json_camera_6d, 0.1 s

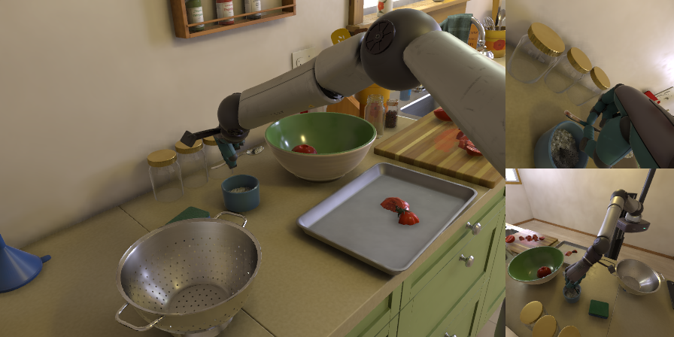R -57 -14 1009, 13 73 67, -37 -59 72, 0, tips 18 36 106, 19 52 108, 6 44 67, -10 42 59, -22 41 53. Camera 567, -8 -88 -46
{"arm": {"position": [-0.057, -0.014, 1.009], "rotation": [-0.920, 0.343, -0.190, -0.368, -0.589, 0.720], "gripper": 0.000, "thumb": [0.018, 0.036, 0.106], "index": [0.019, 0.052, 0.108], "middle": [0.006, 0.044, 0.067], "ring": [-0.010, 0.042, 0.059], "little": [-0.022, 0.041, 0.053]}}

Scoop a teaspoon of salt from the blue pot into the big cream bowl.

{"arm": {"position": [-0.019, -0.050, 1.023], "rotation": [-0.944, 0.304, -0.125, -0.294, -0.612, 0.734], "gripper": 0.000, "thumb": [0.019, 0.039, 0.105], "index": [0.020, 0.048, 0.105], "middle": [0.006, 0.044, 0.067], "ring": [-0.010, 0.042, 0.059], "little": [-0.021, 0.041, 0.053]}}
